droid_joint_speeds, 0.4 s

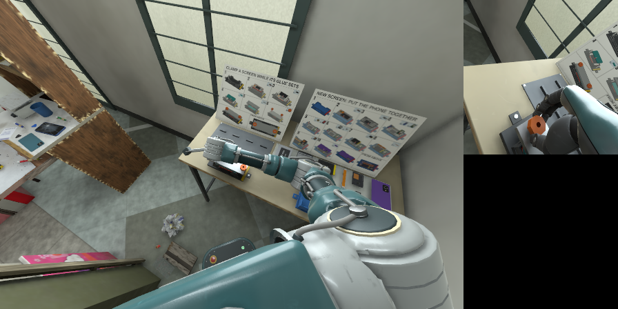R joints 33 30 -58 104 9 -82 70, 531 -72 60, 1 0 -100, 98 -22 1, 20, tips 13 29 124, 24 65 126, 8 63 125, -10 43 56, -22 42 51. Torso joints 837. Base. Head -18 57. Camera 120 -26 691, 51 -17 -84, -32 -95 0

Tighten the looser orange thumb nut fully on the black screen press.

[0.00, 0.01, 0.00, 0.00, 0.00, 0.00, 0.00, 0.93, -0.024, -0.081, 0.047, 0.008, 0.049, 0.022, 0.007, 0.039, 0.021, 0.000, 0.000, 0.000, 0.000, 0.000, 0.000, 0.000, 0.000, 0.000, 0.000, 0.00, 0.00]
